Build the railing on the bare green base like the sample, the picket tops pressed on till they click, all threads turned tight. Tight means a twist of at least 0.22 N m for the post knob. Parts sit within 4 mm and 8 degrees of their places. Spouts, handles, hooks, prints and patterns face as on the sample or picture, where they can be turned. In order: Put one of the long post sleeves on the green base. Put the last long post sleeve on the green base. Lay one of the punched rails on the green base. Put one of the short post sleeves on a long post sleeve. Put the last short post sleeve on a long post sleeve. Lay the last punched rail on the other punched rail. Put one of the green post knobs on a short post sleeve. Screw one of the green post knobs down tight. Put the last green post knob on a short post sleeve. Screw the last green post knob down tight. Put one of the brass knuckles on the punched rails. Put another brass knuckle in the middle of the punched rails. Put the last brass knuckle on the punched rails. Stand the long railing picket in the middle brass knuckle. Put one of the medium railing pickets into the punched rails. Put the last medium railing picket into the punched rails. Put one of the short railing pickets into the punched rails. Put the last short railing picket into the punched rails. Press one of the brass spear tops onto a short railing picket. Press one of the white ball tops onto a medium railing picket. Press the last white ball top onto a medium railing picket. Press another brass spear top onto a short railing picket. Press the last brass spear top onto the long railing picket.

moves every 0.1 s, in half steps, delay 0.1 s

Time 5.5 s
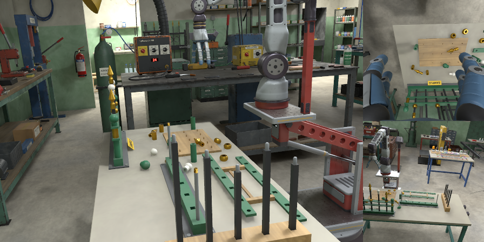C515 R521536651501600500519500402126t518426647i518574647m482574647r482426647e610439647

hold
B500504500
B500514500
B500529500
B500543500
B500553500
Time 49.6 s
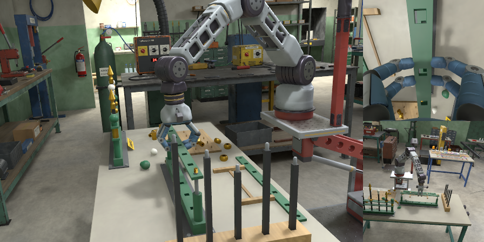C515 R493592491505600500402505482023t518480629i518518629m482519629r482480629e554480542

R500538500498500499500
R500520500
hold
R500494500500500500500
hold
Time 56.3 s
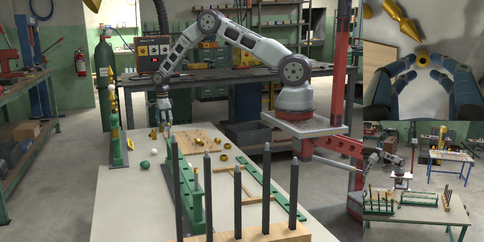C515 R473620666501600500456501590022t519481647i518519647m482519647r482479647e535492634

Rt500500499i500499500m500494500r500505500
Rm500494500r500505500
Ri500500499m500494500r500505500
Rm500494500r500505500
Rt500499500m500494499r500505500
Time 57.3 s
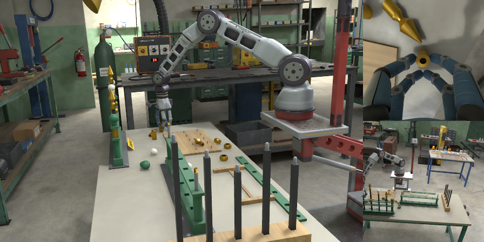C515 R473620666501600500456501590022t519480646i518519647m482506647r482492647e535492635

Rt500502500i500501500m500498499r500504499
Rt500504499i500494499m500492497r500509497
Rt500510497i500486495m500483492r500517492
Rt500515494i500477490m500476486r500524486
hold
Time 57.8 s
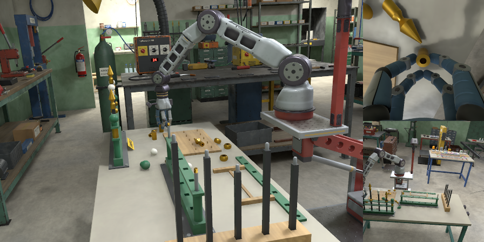C515 R473620666501600500456501590018t519483646i518517646m482505647r482493647e535492635

Rt500515494i500477490m500475486r500525487
Rr500524487
hold
Ri500478490m500476486
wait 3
R500502500
hold
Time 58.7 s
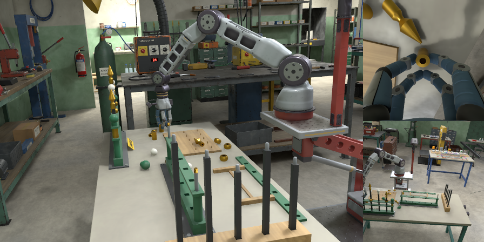C515 R473620666501600500456501590016t519483646i518516646m482504647r482494647e535492635

hold
R502474501
R503448493
R504432458500496500500
R509436418501490498500
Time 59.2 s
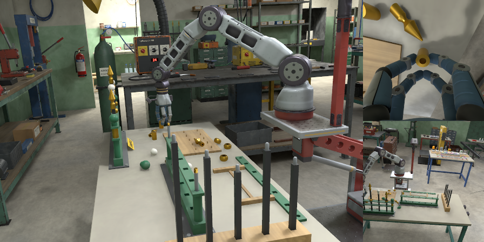C515 R473613664501600500456501590016t519483646i518516646m482504647r482494647e537489633

R513440393500484500500
R513450382500480500500
R514454379498478499500
R514456379498476499500
R514456379498472499500
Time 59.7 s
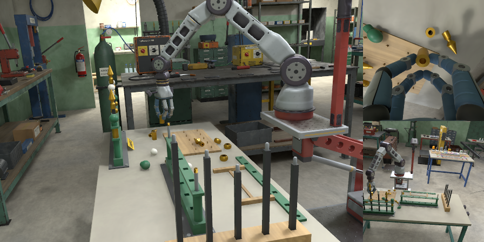C515 R476599634501600500442501581016t519483646i518516646m482504647r482494647e543473616

R514456379500470500500
R514454379500470500500
R514454379498470499500
R513454380498470499500
R513454380497470501500
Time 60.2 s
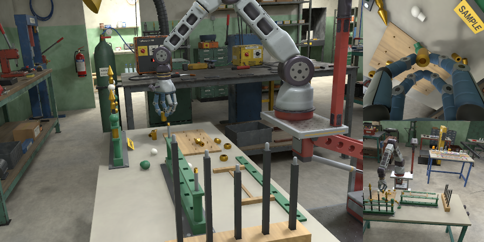C515 R479586601501600500421500562016t519483646i518516646m482504647r482494647e551463599

R514456379498472499500
R514456379498474499500
R512454380498476499500
R513454380500480500500
R511458386500484500500
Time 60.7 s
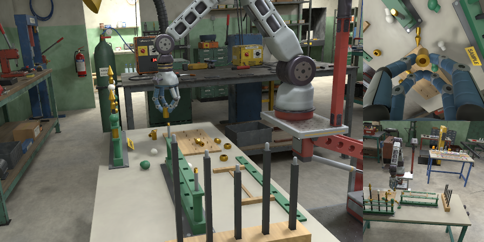C515 R482574568501600500409501540016t519483646i518516646m482504647r482494647e559458584

R512466399497488501500
R507494434498492499500
R503520467
R498522488
R501506498497500501500
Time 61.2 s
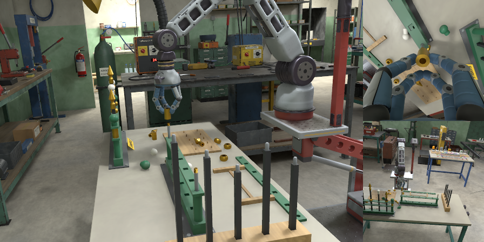C515 R484572549501600500406501533016t519483646i518516646m482504647r482494647e561458575

hold
hold
R500500500
R500504500499500497500
R500506500498500495500
R500508500
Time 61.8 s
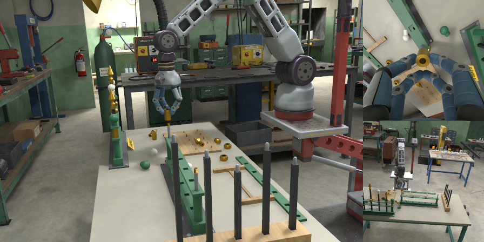C515 R484572549501600499406501533016t519483646i518516646m482504647r482494647e561458575

R502510501t500516493i500479491
R502512501
R500510500
R500508500
R500510500
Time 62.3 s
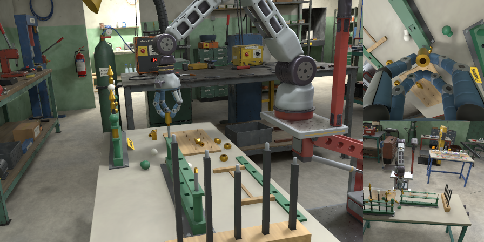C515 R485575549503600498406503533016t519483646i518516646m482504647r482494647e559460575

R500510500
R500510500
R500510500
R500510500
R500506500
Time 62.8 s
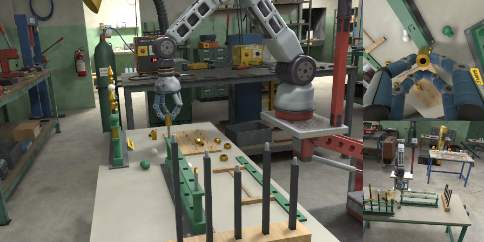C515 R485578549503600498406503533016t519483646i518516646m482504647r482494647e558461575

hold
hold
hold
R500516500
R500532500
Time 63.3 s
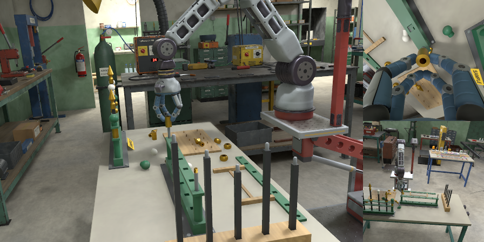C515 R485579549503600498406503533016t519483646i518516646m482504647r482494647e558461574

R500542500
R500542500
R500536500
R500522500
R500510500
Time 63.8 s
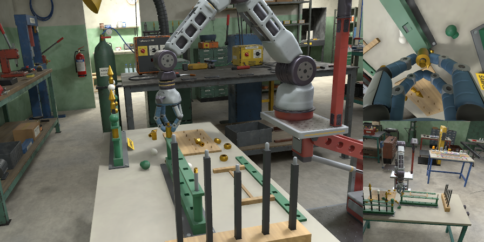C515 R485590549503600498406503533016t519483646i518516646m482504647r482494647e553465573

hold
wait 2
Rt500508497i500489496m500487494r500513494
Rt500501500i500499500m500499500r500501500
Rt500499500i500501500m500501500r500499500
hold
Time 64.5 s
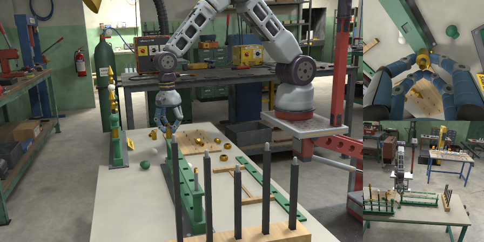C515 R485590549503600498406503533018t519483646i518517646m482505647r482493647e553465573

Rt500499499i500500499m500500499r500500499
Ri500501499m500501499r500499499
Rt500495500i500505500m500504500r500496500
Rt500491501i500509501m500511500r500489500
Rt500490501i500510501m500516500r500484500
Rt500495501i500506501m500516500
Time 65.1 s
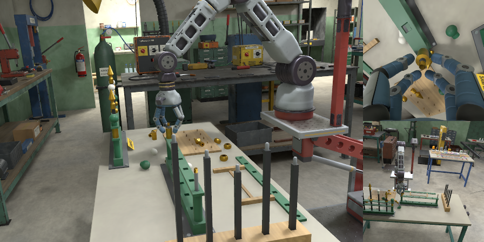C515 R485590549503600498406503533033t519475647i518524646m482512647r482486647e553465573

Rt500499500i500502500
Rt500502500i500499500
R500488500i500498500
R500464500t500503500
R496450520500504500500t500500499i500501500m500502500r500498500
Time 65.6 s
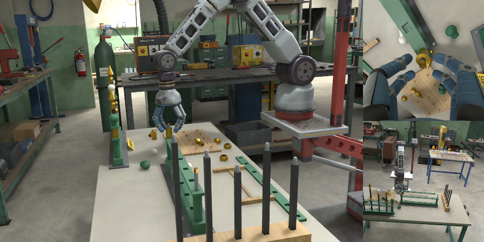C515 R485588549503600498406503533037t519473647i518526647m482525647r482475647e553465573

R487454553502512501500t500499500
R479478584503526499500r500498500
R474508604501538498500
R471530615502548501500
R472536618502558501500
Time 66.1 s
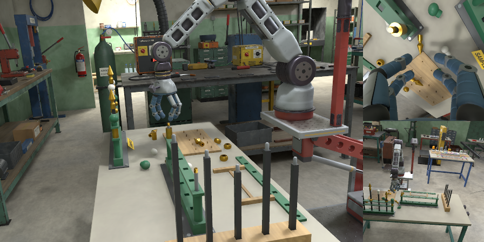C515 R480583569503600499415503553039t519472647i518527647m482527647r482473647e554462581

R471536615502564501500
R470536617504566501500
R471536615504568501500
R473536616504566501500
R473534616502562501500
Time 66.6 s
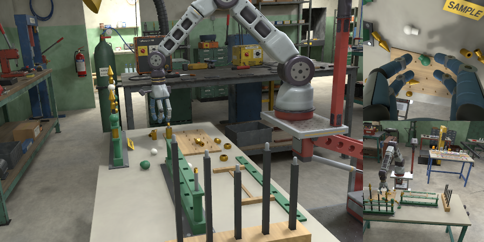C515 R473593600502600499461501592039t519472647i518528647m482527647r482473647e546468596

R470534617502556501500
R470536613502548501500
R474538602501536503500
R482540577501524503500
R491544539
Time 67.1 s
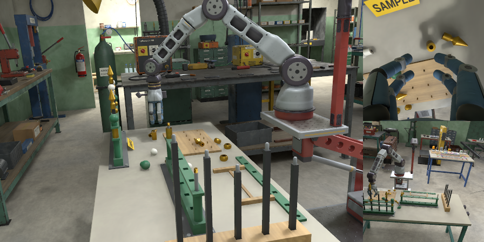C515 R466603630501600500505500600039t519472647i518528647m482527647r482473647e538478612

R496538509502502501500
hold
hold
hold
R500500500
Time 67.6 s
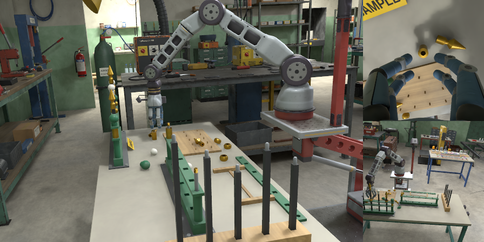C515 R465609633501600500507500600039t519472647i518528647m482527647r482473647e535483615

R500502500
R502516501
R504530501
R504538501498500499500
R502540501
R501536503
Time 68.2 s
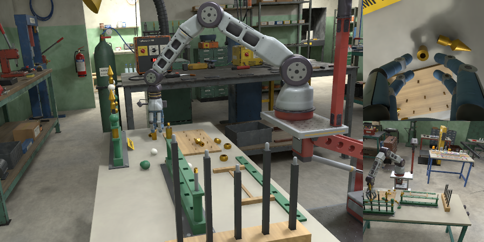C515 R466615633501600500507500600039t519472647i518528647m482527647r482473647e533486616

R499528502
R500516500
hold
R500500500
Rt500502500i500498500m500497500r500502500
Rt500506500i500495500m500494500r500505500
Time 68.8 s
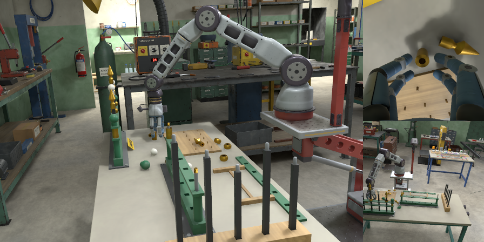C515 R466620633501600500507500600039t519472647i518528647m482527647r482473647e531489616

Ri500495500r500505500
Rt500506500i500495500m500494500r500505500
Rt500506500i500495500m500494500r500505500
Rt500506500i500495500m500494500r500505500
Rt500506500i500495500m500494500r500505500
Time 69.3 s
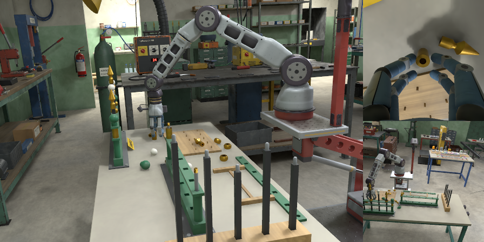C515 R466620633501600500507500600024t519481647i518521647m482519647r482479647e531489616

Rt500501500i500499500m500494500r500505500
Rm500494500r500505500
Rm500494500r500505500
Rm500494499r500505499
Rm500494499r500506499
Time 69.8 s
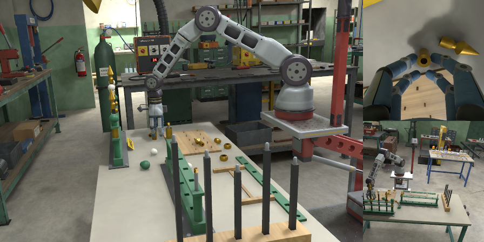C515 R466620633501600500507500600022t519482647i518520647m482511647r482487647e531489616

Rm500494500r500505500
Rr500504500
Rr500504500
Rt500502499i500498499r500503500
Rt500508497i500489496m500490495r500509496
Rt500514495i500481493m500482490r500517491
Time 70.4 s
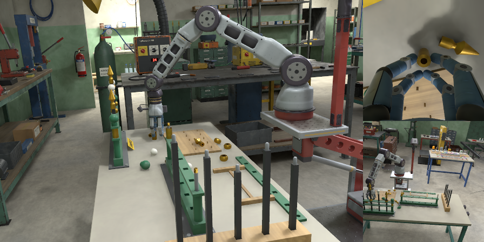C515 R466620633501600500507500600022t519482647i518520647m482506648r482492647e531489616

Rt500518493i500475490m500476486r500522487
hold
Ri500476490
hold
hold
R500474500
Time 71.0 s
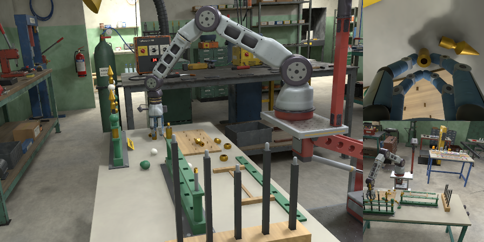C515 R466621633501600500507500600017t518485647i518518646m482504646r482493646e530489616

R502446494
R508426464500496500500
R515422431500492500500
R521420405500488500500
R522426397500484500500
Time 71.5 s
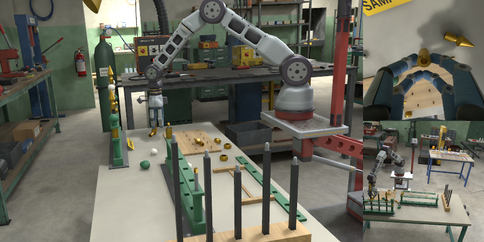C515 R467607626501600500504500600017t518485647i518518646m482504646r482493646e537479611

R523432393500482500500
R523432393498480499500
R524432391498478499500
R524432391501476498500
R522436390500474500500
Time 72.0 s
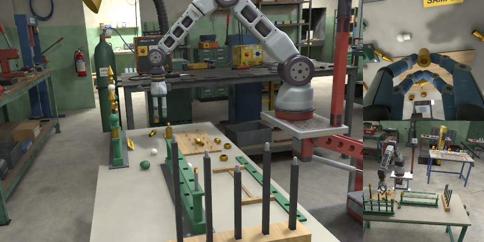C515 R473587597501600500487500599017t518485647i518518646m482504646r482493646e549465596

R523440389498474499500
R524446387498472499500
R525454383498472499500
R525464379500470500500
R526474377500470500500
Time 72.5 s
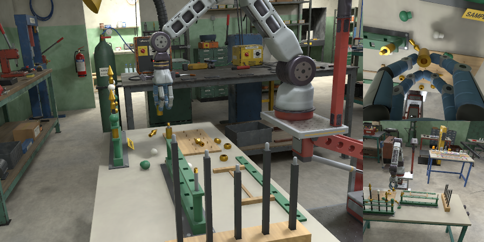C515 R479572566501600500462500593017t518485647i518518646m482504646r482493646e559458582

R526482375498470499500
R526488375498470499500
R525496374498470499500
R526498375500470500500
R526500375500470500500
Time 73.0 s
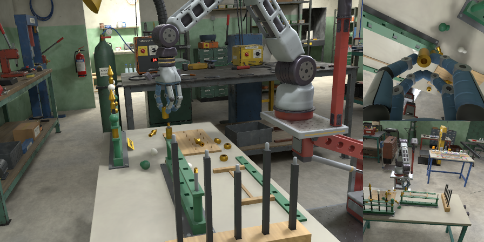C515 R486567532501600500438500578017t518485647i518518646m482504646r482493646e562459568

R527500373498470499500
R527500373498472499500
R527498373498472499500
R525500374499474502500
R525500374499476502500
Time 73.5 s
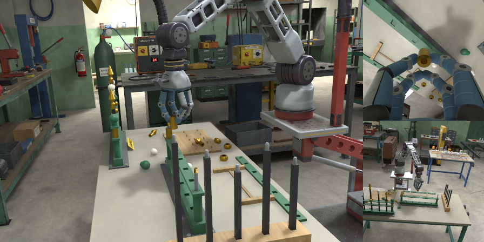C515 R493567498501600501419500558017t518485647i518518646m482504646r482493646e562467551

R527498373498478499500
R525498372498478499500
R525498372498480499500
R526500375500484500500
R524502387500488500500
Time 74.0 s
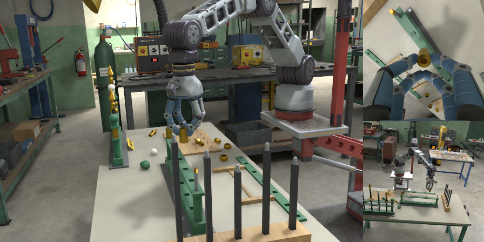C515 R500567463501600501408501540017t518485647i518518646m482504646r482493646e562482531

R520506402497490501500
R511518435
R506530468
R500522489500500500500
hold
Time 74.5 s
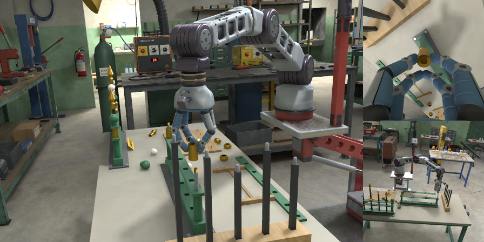C515 R504572442500600500406500533017t518485647i518518646m482504646r482493646e561501517

R500500500
hold
R500500500
R503502499498500499500
R505506498499500497500
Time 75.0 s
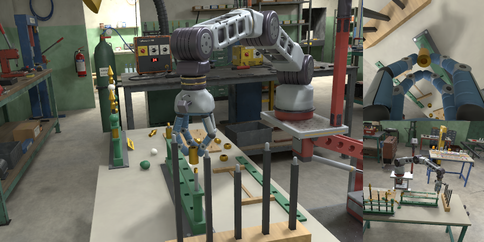C515 R504573441500600501406500533017t518485647i518518646m482504646r482493646e561502517

R505508498
R503512499
R502510501
R500510500
R500510500
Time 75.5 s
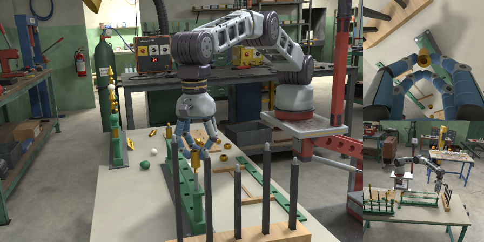C515 R505575441502600500406502533017t518485647i518518646m482504646r482493646e561502517

R500510500
R500510500
R500510500
R500512500
R500510500
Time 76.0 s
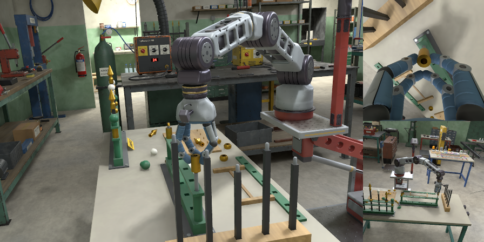C515 R506578441502600500406502533017t518485647i518518646m482504646r482493646e561503516

R500508500
hold
hold
R500500500
R500514500
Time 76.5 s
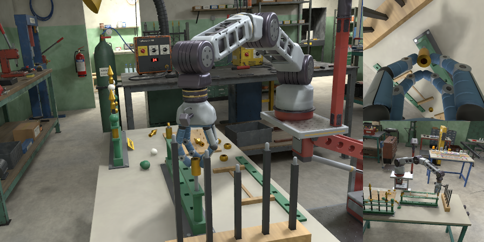C515 R506580441502600500406501533017t518485647i518518646m482504646r482493646e561503516

R500530500
R498542499
R500542500
R500536500
R500522500
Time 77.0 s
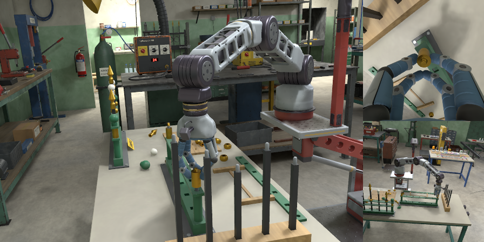C515 R506589441502600500406502533017t518485647i518518646m482504646r482493646e561506515

R500510500
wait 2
R500500500i499479491m500479488r500520489
Rt500506498i500487496m500489495r500510496
Rt500484505i500512505m500518506r500483506
Rt500460505i500533505m500549506r500452506
Rt500451502i500545503m500559503r500440502
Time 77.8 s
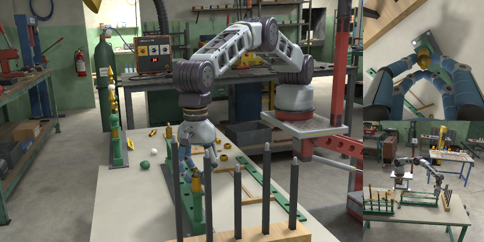C515 R505591441502600500406501533020t518482648i518519647m482505647r482492647e560506515

Rt500461497i500540498m500551496r500449496
Rt500478495i500529494m500533493r500470493
Rt500488496
Rt500493497m500508497
hold
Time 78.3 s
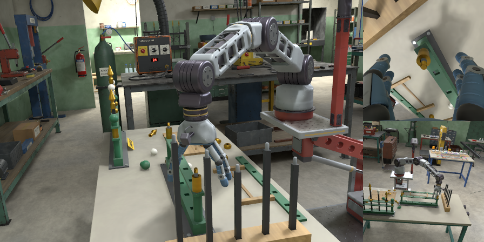C515 R506591441502600500406501533125t518429648i518570648m482572648r482428647e560506515

R500492500t500510500i500497500m500498500r500503500
R500474500t500515500i500493500m500494500r500507500
R505458504i500490500m500491500r500510500
R514450514500498500500t500508500i500490500m500490500r500510500
R529462531500496500500t500505500i500490500m500490500r500510500
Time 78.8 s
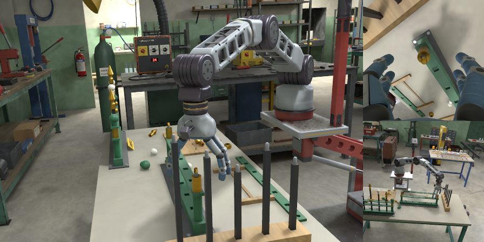C515 R506586441502600500406501533111t518439647i518566647m482567647r482433647e561504516

R546494551500492500500t500504500i500489500m500490500r500510500
R560524565500488500500t500504500i500489500m500490500r500511500
R564536571500484500500t500504500i500489500m500490500r500511500
R566538572500482500500t500506499i500489497m500490499r500511498
R566540572502480501500t500507500i500488493m500490497r500511494
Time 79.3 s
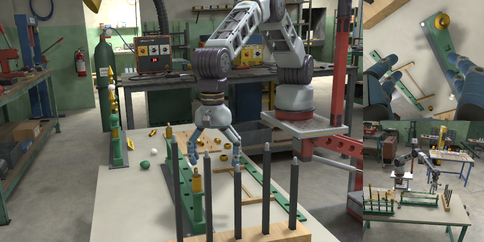C515 R518586455501600500403501524088t518446647i518550647m482552647r482449647e569483525

R566540572502480501500t500507500i500489489m500489493r500511490
R566540572501478498500t500508498i500490487m500489489r500511487
R566540572501478498500t500508494i500491490m500490486r500510489
R565540569500478500500t500508491i500496494m500491490r500504493
R565540569502478501500t500509488i500497498m500497494r500503497
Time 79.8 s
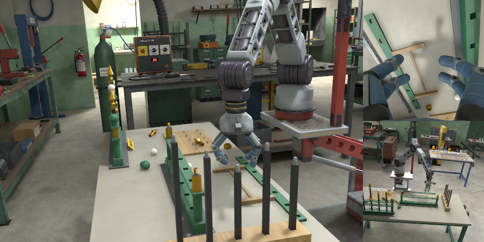C515 R536596474501600500400501505058t518458644i518532633m482535636r482467633e577470533

R564540571502480501500t500509489m500497498r500502499
R564540571500482500500t500507496i500497499m500499499r500503499
R567540570500484500500t500501504i500492498m500493498r500508498
R560540565501486498500t500496503i500499500m500499500r500501500
R549542554501490498500t500500497i500502501m500500501r500499501
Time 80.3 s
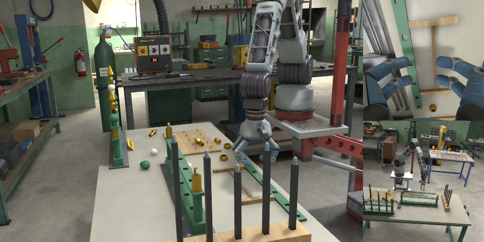C515 R554607493500600500401500487042t518469634i518527630m482529630r482472630e583464537

R533542537t500501497i500502501m500501501r500498501
R517540516500498500500t500505497i500495498m500494498r500505498
R505530504t500501498i500501500m500501500r500499500
R500514500i500499500m500498500r500501500
Rt500501499i500504501m500504501r500496501
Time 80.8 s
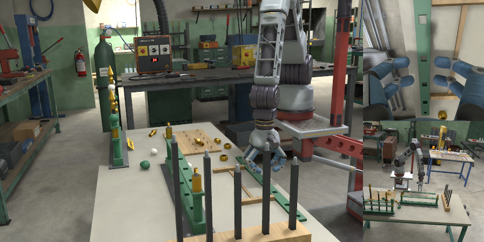C515 R562617501500600500402501482038t518470632i518525629m482525629r482475629e582467534

Rt500501500
hold
R499510497
R500532496501500503500
R500546496500500504500
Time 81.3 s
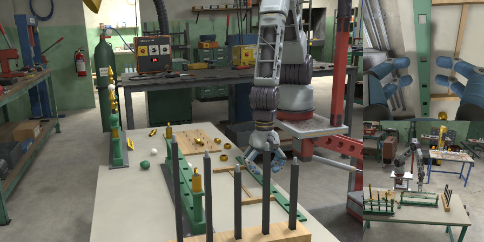C515 R562619501501600500402501482041t518471631i518529630m482529630r482471630e582468533

R499546497
R498534499
R500516500
hold
hold
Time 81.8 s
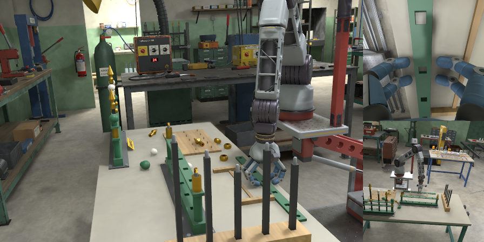C515 R562628500499600501402499482042t518471631i518529630m482529630r482471630e579475527

R499502502
R499504502
R500506500
R500506500
R500504500
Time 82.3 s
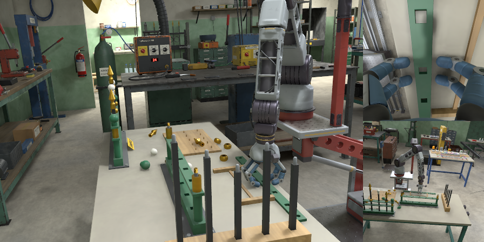C515 R562629500499600501402499482041t518471630i518529630m482529630r482471630e579475526

R500500500
Rr500499501
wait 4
Rt500503500i500498500m500498500r500502500
Rt500505500i500495500m500495500r500505500
Rt500505500
